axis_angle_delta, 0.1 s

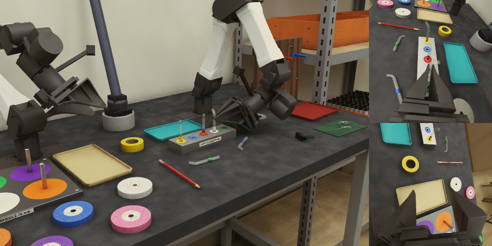R 192 -161 139, 42 46 -78, 88 0 47, 75. L 277 168 66, -15 -86 -49, -99 17 0, 7. Camera 1050 -548 417, -75 58 -33, 61 79 -1

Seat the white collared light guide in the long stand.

right position: 0.0 0.0 0.0
left position: 0.1 0.0 -0.1; rotation: 0.13 -0.99 0.01 0.3; gripper: 2.2
